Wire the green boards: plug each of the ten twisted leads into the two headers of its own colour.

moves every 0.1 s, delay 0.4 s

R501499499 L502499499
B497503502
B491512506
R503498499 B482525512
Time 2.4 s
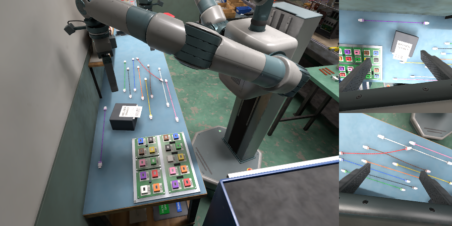C544 R473625520500600500534500406128e527537583 L444611410500600500466500594128e518558370

B474536517
B468543521
B465547524
B464548524
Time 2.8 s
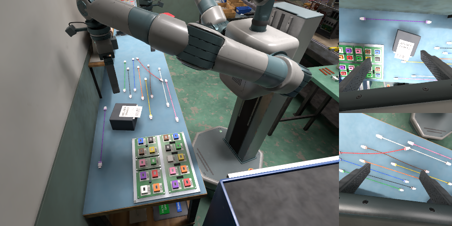C544 R476626515501600499535499406128e530537578 L449612405501600499465501594128e525558365

B467544522
B472536518
B480527514
B489516508
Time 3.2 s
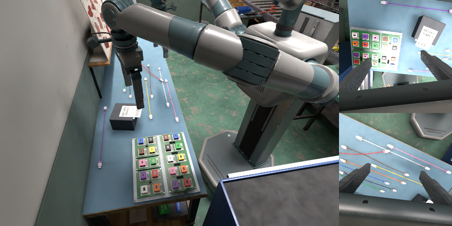C544 R495625491500600500541500409128e543537559 L475611379500600500458500591128e552558346

hold
hold
hold
hold
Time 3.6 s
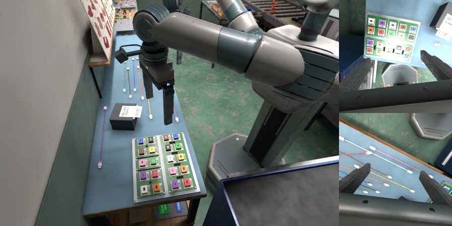C544 R507625478500600500545500411128e551537548 L492611366500600500455500589128e570559336

hold
hold
hold
hold
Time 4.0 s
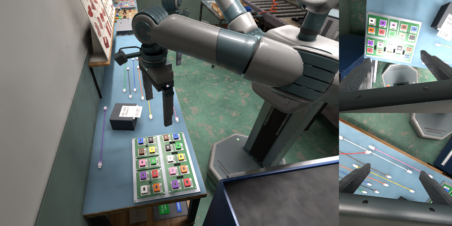C544 R505626479501600500545499411128e551537548 L490611367501600500455501589128e569559336

hold
hold
hold
hold
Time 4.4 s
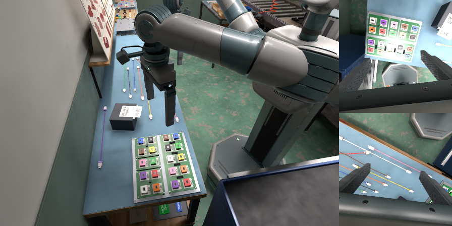C544 R506625478500600500545500411128e551537548 L491611366500600500455500589128e570558336

hold
R500499500
R499499500499501501500
R496498499499502503500
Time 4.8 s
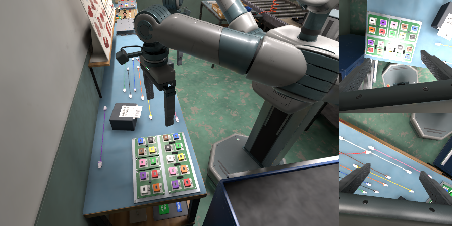C544 R506625479500600500545500411128e552537548 L491611366500600500455500589128e570558336

R492496498498503505500
R488495498497504507500
R484494497496505509500
R481492497494506511500
R477489496493506513500
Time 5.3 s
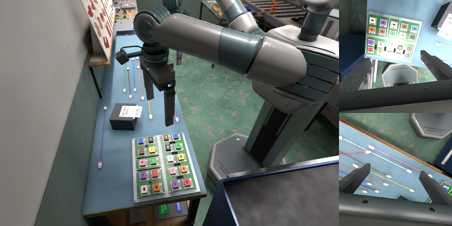C544 R505625479499600499544500410128e552537548 L491611366500600500455500589128e570558336

R475486496492507514500
R472483495491508515500e510502509
R469480493489509517500e511502510
R467475492487509518500e512504512
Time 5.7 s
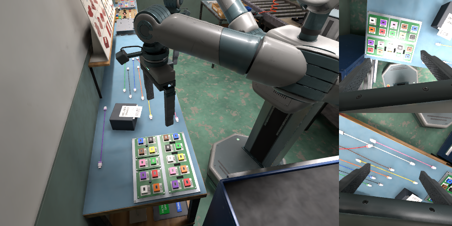C544 R499623478488599494539499408128e554538551 L491611366500600500455500589128e570558336

R467471492485508519500e513506514
R467466492484507520500e514508515
R469461491482506520500e515509516
R470455491481505521500e515511517
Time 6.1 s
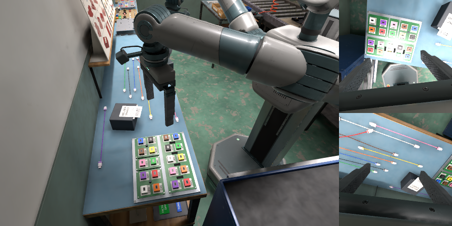C544 R489618476469594486530496405128e559539555 L491611366500600500455500589128e570558336

R473450491480503521500e515512518
R476447492480501522500e515514518
R480444493481499522500e515516519
R485443496482497522500e514519519
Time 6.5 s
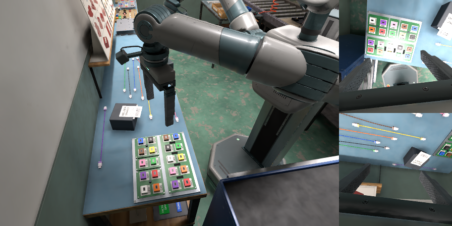C544 R477607474447581473524483404128e564542561 L491611366500600500455500589128e570559336

R488442499484495523500e513522520
R492443502487493524500e512524520
R494445506491492525500e509527520
R496447510494492526500e508529519
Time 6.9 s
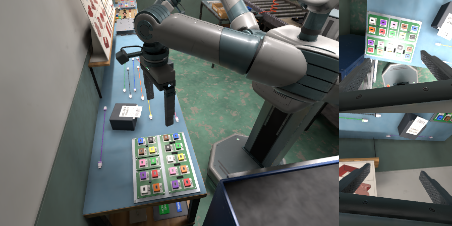C544 R468589471429557458529469410128e570547567 L491611366500600500455500589128e570559336

R498450513497492527500e505533519
R499454515500492528500e503535518
R500458516503493529500e500537517
R502462516505494530500
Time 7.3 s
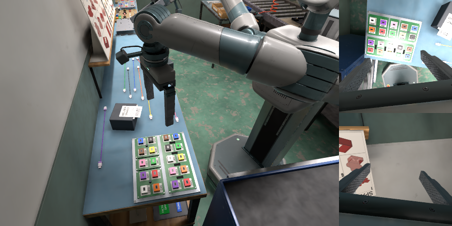C544 R465570473421529445546467417128e575555574 L491611366500600500455500589128e570558336

R504465515506494531500
R506468513507495532500
R508472510509495532500
R510476506510496532500
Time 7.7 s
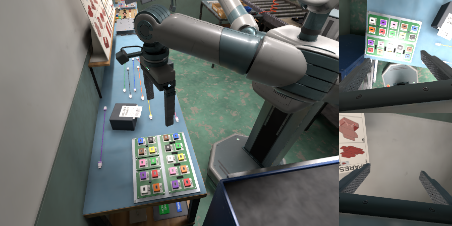C544 R464555478422503438561486422128e577566579 L491611366500600500455500589128e570559336

R512479503511496532500
R514483499511496532500
R515486495512496533500
R516490490512496533500e477535498
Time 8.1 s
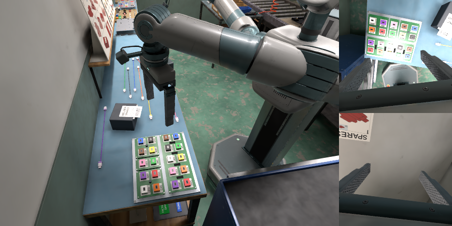C544 R466545482429482432566518427128e575579583 L491611366500600500455500589128e570559336

R517493486513496533500e476531496
R519496482514497533500e475528494
R519500479515497534500e474523492
R520503476515497534500e473519490
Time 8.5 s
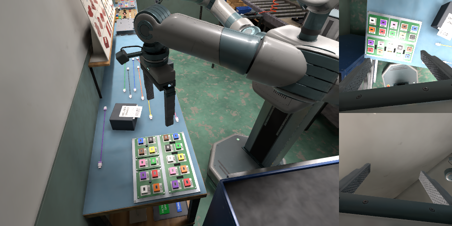C544 R470540482442468425556552435128e570589584 L491611366500600500455500589128e570559336

R520506474515496534500e473516490
R519508472516496533500e473512488
R519511470517496533500e473508487
R518514469517496533500e473505486
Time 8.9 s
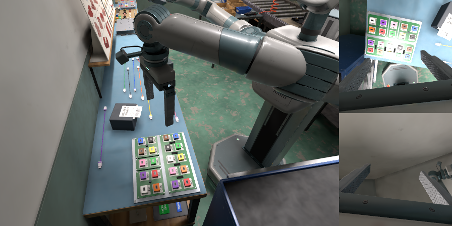C544 R475539476459462417532580448128e562598582 L491611366500600500455500589128e570558336

R517516469517496533500
R516518470517496533500
R514519471518496532500e476497484 Le497502503
R512521472518496531500e477494484
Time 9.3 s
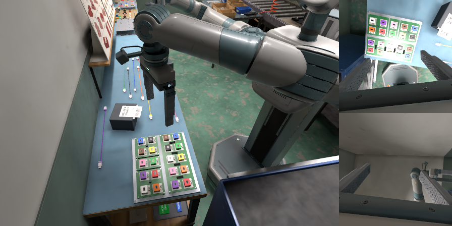C544 R481543466477467408499594467128e554601578 L491611366500600500455500589128e570559336

R510522473519496532500e478489483
R509525473521496535500e478486483
R506525476520496533500e481483484
R503523481519496529500
